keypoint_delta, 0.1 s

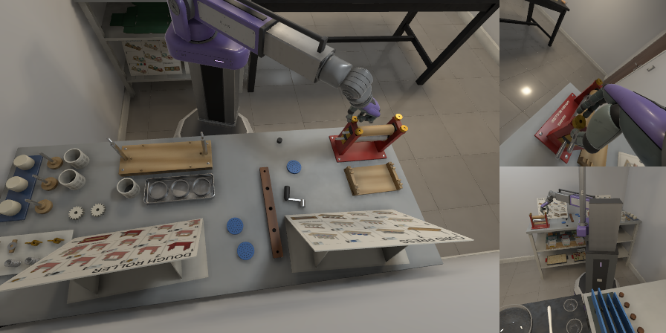R 435 667 529, 0 100 -1, 97 0 22, 29, tips 15 25 122, 24 69 123, 6 70 123, -8 31 78, -18 32 70. Base. Camera 1705, 6 90 43, 100 -7 0

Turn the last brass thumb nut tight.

R500500500509500501490500501t500505500i500493500m500495500r500500500l500500500 B500500500
